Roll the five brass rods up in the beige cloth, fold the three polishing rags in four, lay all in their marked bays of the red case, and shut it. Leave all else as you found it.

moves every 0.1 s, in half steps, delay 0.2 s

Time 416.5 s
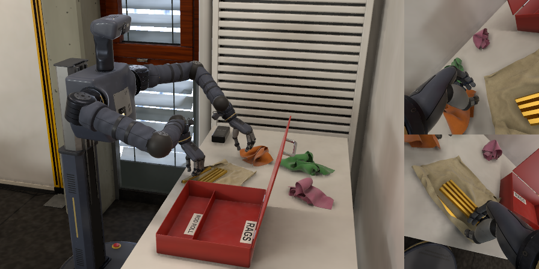C522 R490724701483598508589519459016t515531625i521561625m504563626r488563622l472565609e461663629 L545711730506600497411507545022t515472624i521435625m504434625r487434621l473432610e491645816

R542486457496494489500
R550488451497494490500
R553490447496492489500
R551492448496492489500
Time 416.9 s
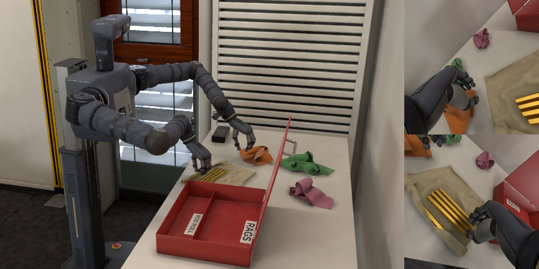C522 R499720693490599505592511462016t515531625i521562625m504562626r488563622l472565609e460658624 L545711730506600497411507545022t515472624i521435625m504434625r487434621l473432610e491645816

R548494452496494489500
R541498458497494490500
R532502468499492494500
R527510475500492496500
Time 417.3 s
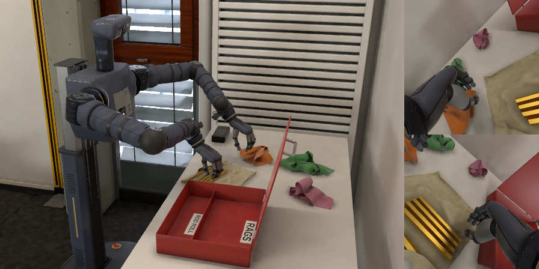C522 R510718682498600501594502467016t515531625i521562625m504562626r488563622l472565609e457654617 L545711730506600497411507545022t515472624i521435625m504434625r487434621l473432610e491645816

R525514479498492497500
R519514485498494497500
R511512491501496497500
R504508495
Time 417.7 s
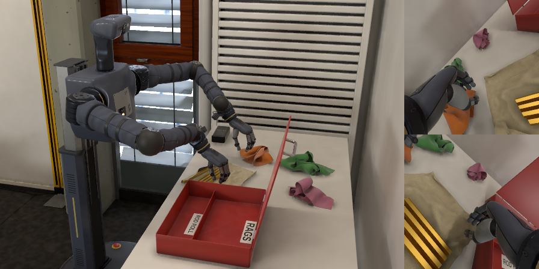C522 R516721677501600500596499473016t515531625i521562625m504562626r488563622l472565609e455654613 L545711730506600497411507545022t515472624i521435625m504434625r487434621l473432610e491645816

R501502497499498498500
R500500500
R500500500500500500500
hold
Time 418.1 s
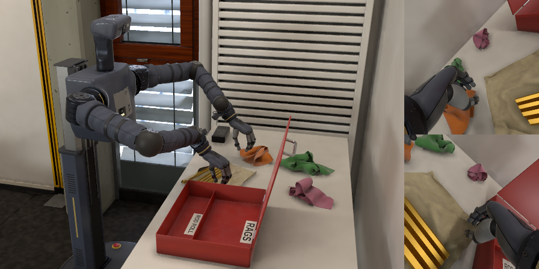C522 R517722676502600500597498475016t515531625i521562625m504562626r488563622l472565609e454654613 L545711730506600497411507545022t515472624i521435625m504434625r487434621l473432610e491645816

R498506501500504500500
R494512501500506500500
R491520500500510500500
R491526500500514500500
R494526501500514500500
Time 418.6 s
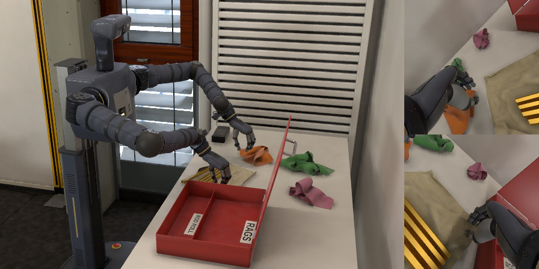C522 R517723676502600500596498472016t515531625i521562625m504562626r488563622l472565609e454655613 L545711730506600497411507545022t515472624i521435625m504434625r487434621l473432610e491645816

R496522500500514500500
R497520499
R498518501
R500514500
